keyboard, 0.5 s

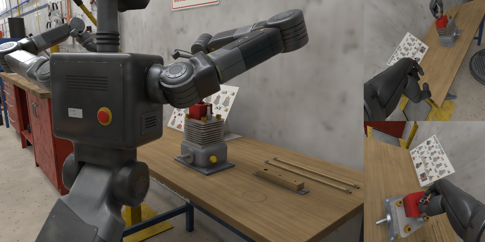R 71 204 1185, 0 100 0, 11 0 99, 6, tips 15 33 125, 15 64 125, 6 43 74, -10 40 66, -21 39 60. L -363 120 1397, 0 100 0, -100 -1 -7, 12, tips 17 -28 106, 17 -67 108, 6 -43 74, -10 -40 66, -21 -39 59. Base. Camera 1233, 0 24 97, 100 1 0

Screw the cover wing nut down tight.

R> a2 e59 x6 thumb 2 12 -4 index 2 -12 -4 middle 0 0 -5 ring 0 0 -5 little 1 1 -5
